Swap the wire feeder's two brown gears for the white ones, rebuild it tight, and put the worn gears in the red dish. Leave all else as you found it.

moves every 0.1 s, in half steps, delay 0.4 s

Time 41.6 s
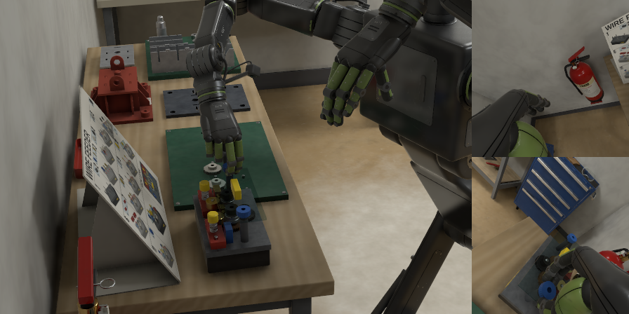C528 R492689602500600500537500407022t515528624i524564625m506565626r490540566l479539559e494624696 L545620520501600501584499554096t515512623i521394624m504394625r487393622l472396602e622605494

R501498503500388500500t500513496i499493498m500491497r500500497l501501498e470500404
R501496503500382500500t500512496i499494498m500492497l500500498
R501496503500380500500r500500497l500500498
R502496501502384501500t500512496l500500498
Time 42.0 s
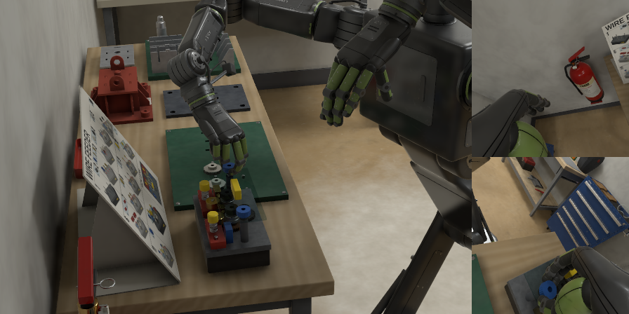C528 R492689602500600500581500442018t516531624i524563625m506565625r490540563l479539556e489627684 L545620520501600501584499554096t515512623i521394624m504394625r487393622l472396602e622605494

R502496501502384501500
R502496501502382501500r500501498l500501498e503484417
R502496501500382500500t500515495i499494498m499492497e513454425
R500496500500384500500t501518494i499493498m499491496e516448437
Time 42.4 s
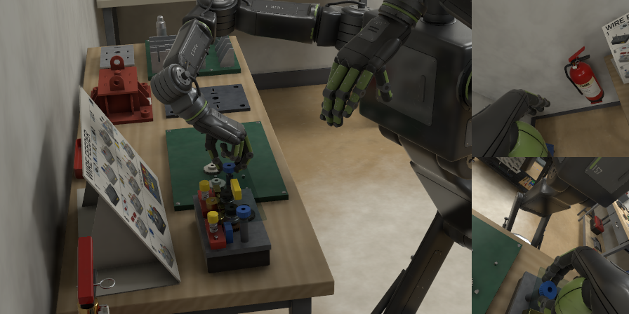C528 R491690602500600499597500524019t516530624i524563625m507564625r490540559l479540554e485626663 L545620520501600501584499554096t515512623i521394624m504394625r487393622l472396602e622605494

R502494501502384501500t501521492i499491497m499489495r499501499l500501499
R502494501501384503500t501521493
R502496501500384500500t500522493i498489497m500488496l500501499
R502494501500382500500r500501499
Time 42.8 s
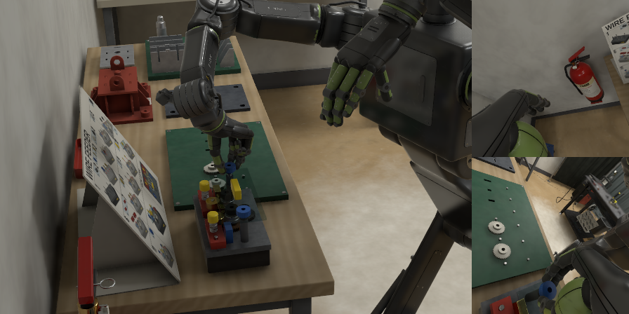C528 R491690602501600499544500590018t516530623i524563625m506564625r490541557l479540552e487620648 L545620520501600501584499554096t515512623i521394624m504394625r487393622l472396602e622605494

R502496501500382500500t499520493i498490497
R502496501500384500500t499516495i499492498m500490496r500501499
R502496501500384500500t499512496i499494498m500492497
R502496501500382500500t499509498i499496499m500494498e502484577
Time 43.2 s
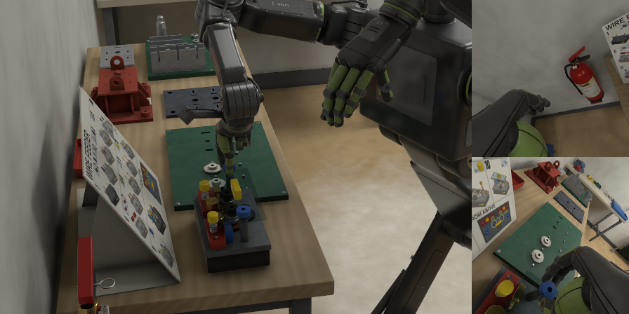C528 R491690602501600500460500592018t516531624i524563625m506564625r490542556l478542551e488616647 L545620520501600501584499554096t515512623i521394624m504394625r487393622l472396602e622605494

R503496503500384500500t499506498i500498499m500495498
R503498503500384500500m500496498
R503500503500386500500t500506498e517516623
R502500505500390500500t501508498m500495498
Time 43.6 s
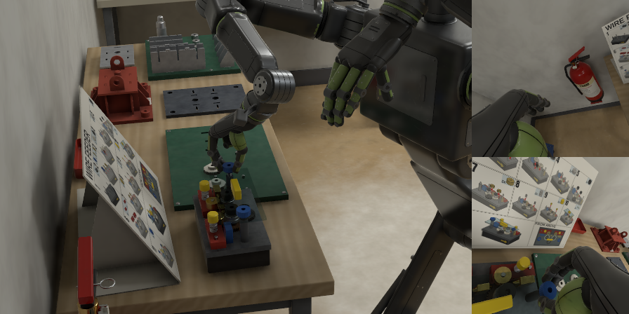C528 R492689601501600501404501529019t514530624i523562625m506564626r490543556l478542551e488613659 L545620520501600501584499554096t515512623i521394624m504394625r487393622l472396602e622605494

R502498505498398499500t502513497i499495499m500492497l500500501
R500498504498410499500t502519494i498493498m500490496e531518585
R501498503499420497500
R501498503501434498500t501516495l501500500
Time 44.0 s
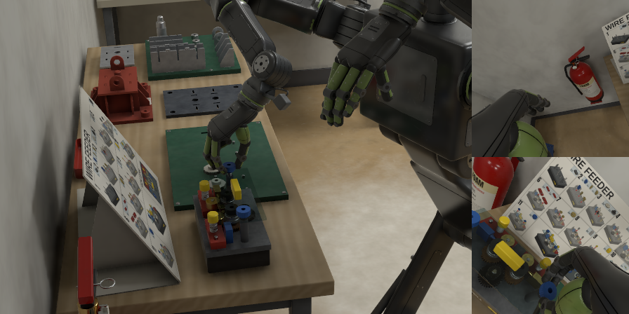C528 R492689602501600502415501447019t514529624i524562625m506565625r490543556l478542551e491615684 L545620520501600501584499554096t515512623i521394624m504394625r487393622l472396602e622605494

R499494502498462499500t501514496i499493498
R500488500
R502482501t501513497i499494498m499491497e502510510
R502478501t500508498i500497499m499493498e501510507
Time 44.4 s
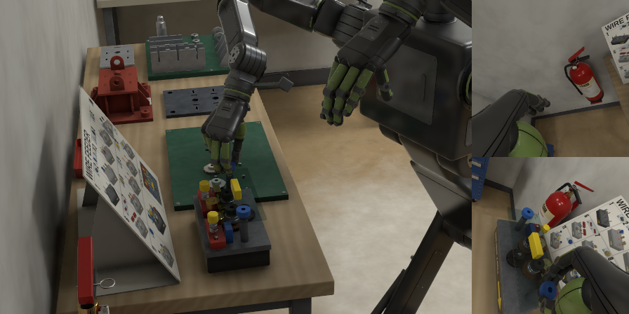C528 R493689602500600501460501409018t515531624i523563625m507565625r490543556l478542551e496617697 L545620520501600501584499554096t515512623i521394624m504394625r487393622l472396602e622605494

R501478503t500508498m499494498e502506505
R501480503t500507498m500495498e503502503
R502490501i499498499e501500498
Ri499498500e499502497
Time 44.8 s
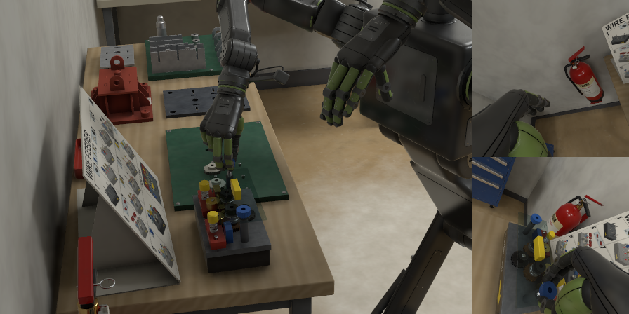C528 R493686602500600500465500406019t515530624i523562625m506564625r490543556l478542551e497619699 L545620520501600501584499554096t515512623i521394624m504394625r487393622l472396602e622605494

hold
Rt501509498i500497499
Rt501508498i500497499
R502496501t501507498i500498499
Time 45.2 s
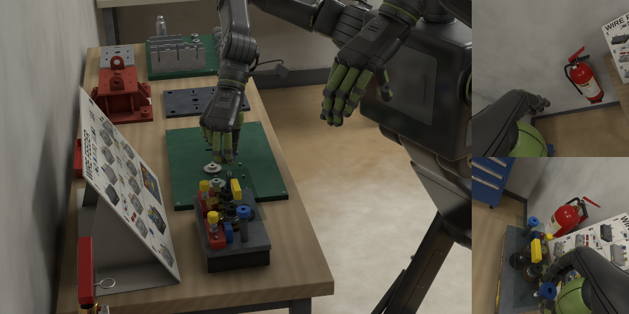C528 R493684602500600500465500406019t515529624i523563625m506564625r490543556l478542551e498619700 L545620520501600501584499554096t515512623i521394624m504394625r487393622l472396602e622605494

R502486501500502500500t500508498
R502472501500506500500
R497468512500524500500t500509498i499497499m500494498
R491472526500550500500t500510498i499496499
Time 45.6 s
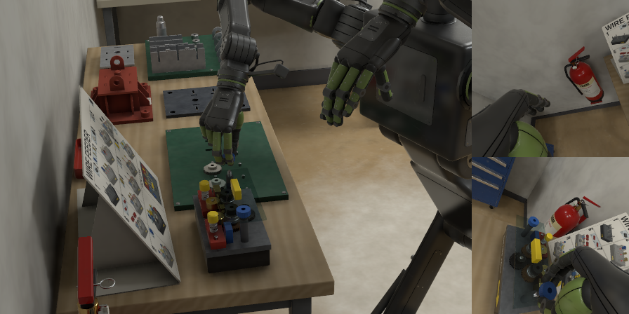C528 R493684602500600500465500406019t515529624i524562625m506564625r490543556l478542551e498619700 L545620520501600501584499554096t515512623i521394624m504394625r487393622l472396602e622605494

R493484541500576500500
R499498552500594500500t501512497i499495499m500493498e495502491
R508508552500604500500e482490466
R517514547502606501500t501511497i499496499e470474434
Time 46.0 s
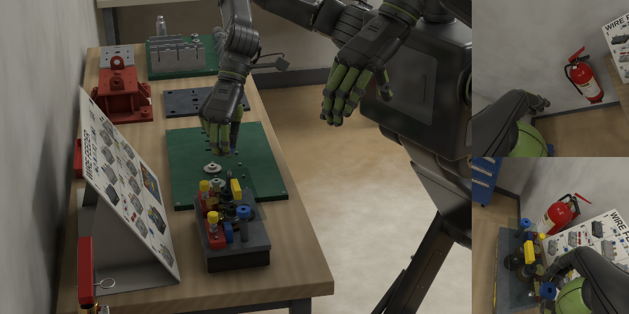C528 R491678604501600500448501415019t515529624i524562625m506564625r490543556l478542551e499618701 L545620520501600501584499554096t515512623i521394624m504394625r487393622l472396602e622605494

R525518539502608501500t501509498i500497499m500494498e464468408
R528524536502608501500t500507498i500498499m500495498e466466392
R531532535502608501500t500505499i500499500m500496499e472474390
R533538534503606499500r500500501l500500501e475496402
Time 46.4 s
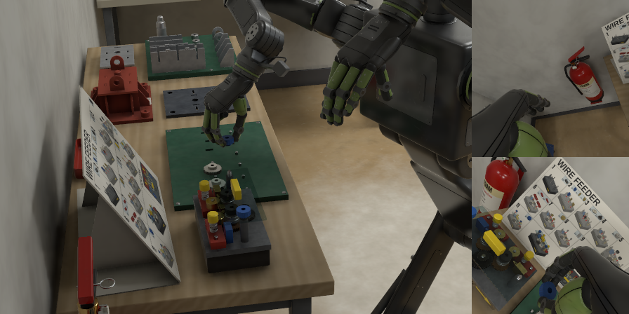C528 R492680615502600500404501471019t515530624i523562625m506564626r490543556l478542551e496616696 L545620520501600501584499554096t515512623i521394624m504394625r487393622l472396602e622605494

R538554534503588499500r500500502l500499501
R538570534503562499500t500504499r500499502l501499502
R533584530503534499500t500503499i500499499m499497498r500499502
R525590524503514499500t500502500r500499502l501499502
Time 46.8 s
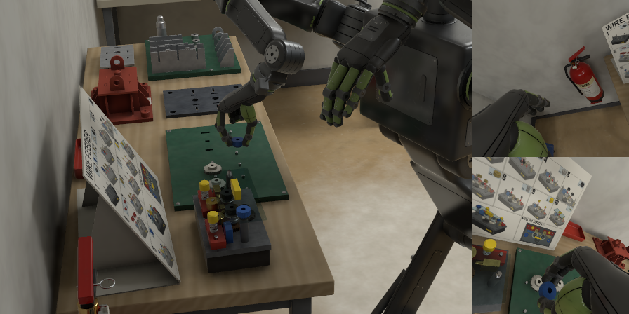C528 R498686622501600499412501548020t515529624i524563625m507565626r490543556l478542551e490612675 L545620520501600501584499554096t515512623i521394624m504394625r487393622l472396602e622605494

R518584514i500501500r500499503l500499502
R510570507500500500500t500507499i500499500m500496499
R505550504t501511497i499496500m500495499r500501500
R501534503i499496499r500501498l501501498
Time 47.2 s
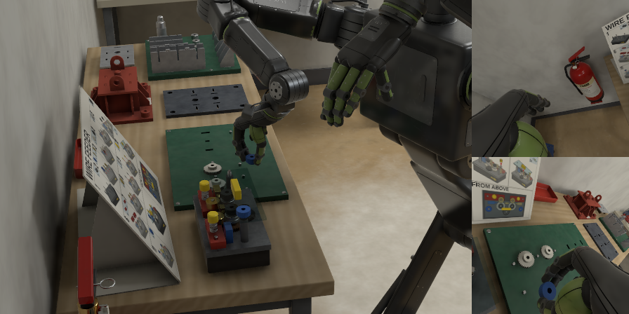C528 R504703628501600500431501572020t515528624i524563625m506564625r490542559l479541553e486623666 L545620520501600501584499554096t515512623i521394624m504394625r487393622l472396602e622605494

R502518501t500508498m500494498r500501497
Rt500504499i500498499m500495498
Rm500496499r499500500
Rr500500501l500500501
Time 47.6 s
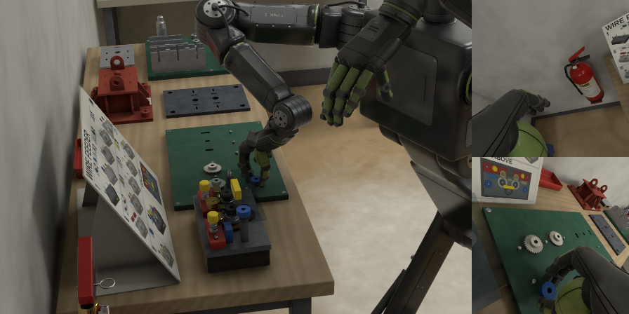C528 R505715629501600501431501573019t516530624i524563625m506565626r490542560l478540554e484631662 L545620520501600501584499554096t515512623i521394624m504394625r487393622l472396602e622605494

Rt500506499m500496499
R501500503t500503500i500499500m500498500
Rt500499500i500501500m500501500r500500499l500500499
Rt500497500i500503500m500503500
Rt500496500i500505500m500505500
Rt500496500i500505500
